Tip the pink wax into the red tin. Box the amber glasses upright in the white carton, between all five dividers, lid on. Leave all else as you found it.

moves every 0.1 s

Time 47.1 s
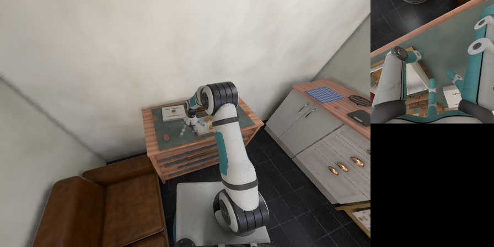C551 R507699402500600500451500587066t500459646i612464630m524533646r476533646l396466636e523566330

R451499486500488501500i502499498
R451499486500488501500
R451499486500488501500i502499498
R451499486500488500500
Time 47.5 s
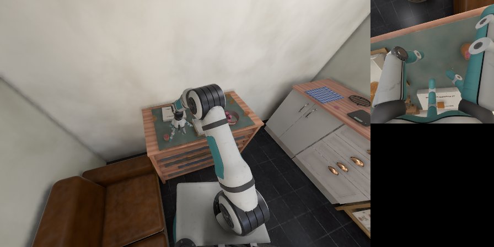C551 R482699396500600500434500575066t500459646i613463629m524533646r476533646l396466636e513567327

R452500486500488500500
R456501487500489501500
R462504488500490501500
R475507492500494501500
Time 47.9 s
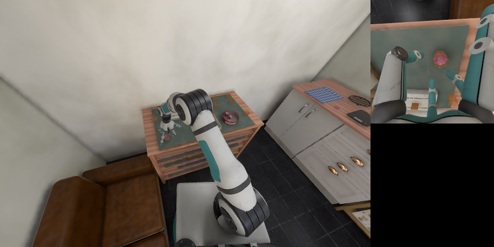C551 R462700391500600500422500563066t500459646i613463629m524533646r476533646l396466636e503571324

R488509496500497501500
R497506498
hold
R501498499500500500500
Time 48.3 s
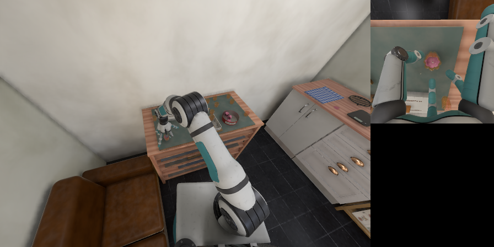C551 R459703390500600500420500561066t500459646i613463629m524533646r476533646l396466636e501573325

hold
R501499499
R502500499t500501500m499499500r501499500l492497493
R501505500t500505500m497496500r503496500
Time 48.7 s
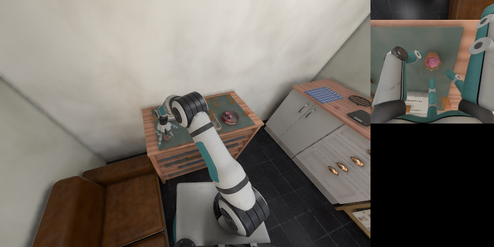C551 R459703390500600500420500561066t500459646i613463629m524533646r476533646l395466636e501573325

R501509500t500508500m495493500r505494500
R501511499t500510500m494491500r506492500l496499496
R501509499t500511500m493491500r507491500
R501507499t500511500m493490500r507491500
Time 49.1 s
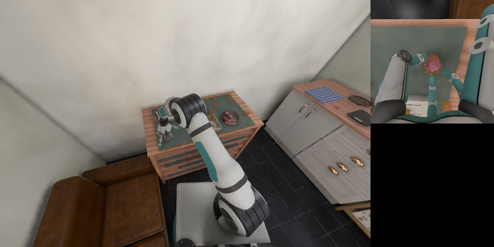C551 R459708390500600500420500561049t500468646i613463629m519526647r481527646l389463630e500576326

R501504499t500502499m499498499r501499499
R501501499t500506497i498501502m497495497r503496497l499500499
R501501499t500512493i495502505m493492494r505492495l502501502
Rt500515493i493503506m492489494r507489495l505502504
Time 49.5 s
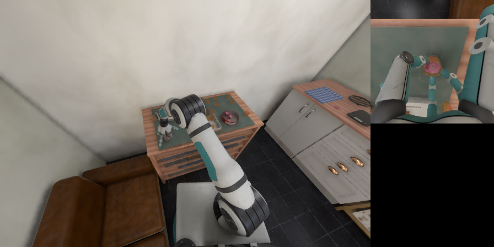C551 R459709390500600500420500561038t500474646i612463630m516522646r484522645l391464633e500577327

R501500499i493502506l506502505
Rt500513494i494502505l506502504
R501498499i494502505l506502504
R503492500501499501500i494502505r507491495
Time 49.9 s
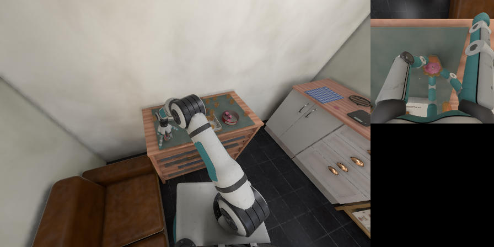C551 R459710390500600500420500561036t500475645i604466637m515522645r484521645l399467639e500577327

R505484500503499502500i496501503l506502504
R508470501507498504500l507502504
R512459503510497506500
R523458507512497506500
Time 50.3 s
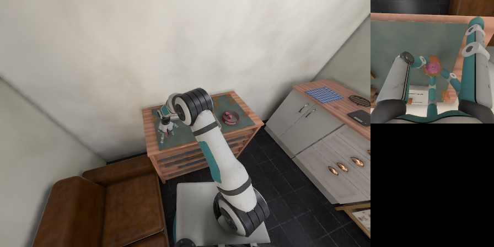C551 R462698391494599510419489558036t500475645i600467640m515522645r485521645l406469643e505566321

R535465512514497506500l504501502
R544476517515497505500
R549486520515497503500
R550492521514497501500
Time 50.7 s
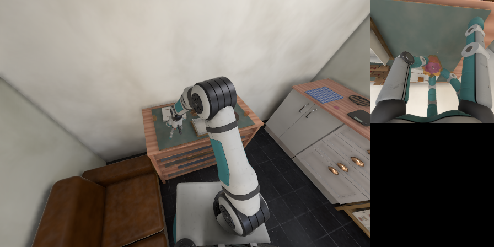C551 R476687398486595528418473550036t500475645i600467640m516522645r485521645l409470644e517554316

R550494521514498500500l502501501
R550494520515498499500
R551494520515499497500
R551494521515499496500
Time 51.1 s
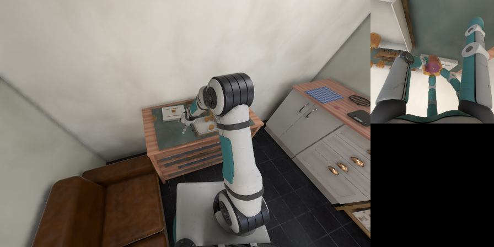C551 R501685409486585550416463539036t500475645i600467640m516522645r485521645l410471645e526551316

R552494521515499496500
R554494521515500495500
R553494521515500493500
R551495520515501492500
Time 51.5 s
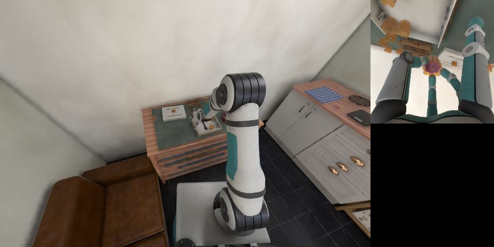C551 R523682420492573568412462529036t500475645i600467640m516522645r485521645l411471645e535552319

R550495520515502492500
R550495521514502491500
R550495521514502491500
R550495521514502490500
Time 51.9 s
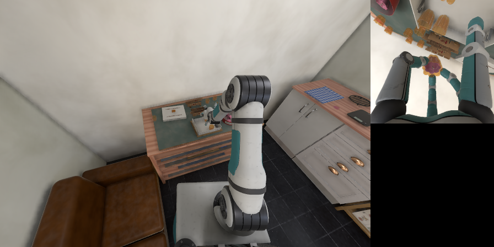C551 R546680429502557582408469524036t500475645i600467640m516521645r485521645l411471645e543557325

R549495521513502489500
R549495521513503489500
R549495521513504489500
R549495521512504489500
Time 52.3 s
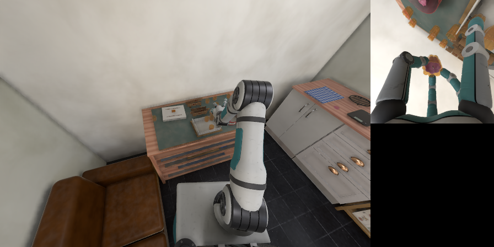C551 R568677439513539591405480522036t500475645i600467640m516521645r485521645l411471645e552565331

R549495521512504488500
R549495521512504488500
R549496521512505488500
R549497521514505486500
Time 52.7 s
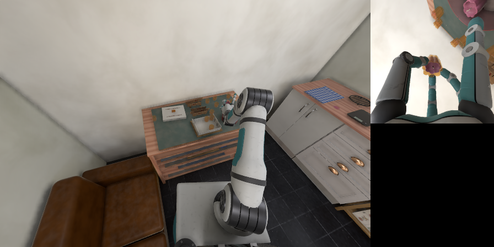C551 R590675449524519595404494526036t500475645i600467640m516521645r485521645l411471645e561577337

R546500520516505485500
R535505516518504485500
R523509511519504486500
R512512505519503488500
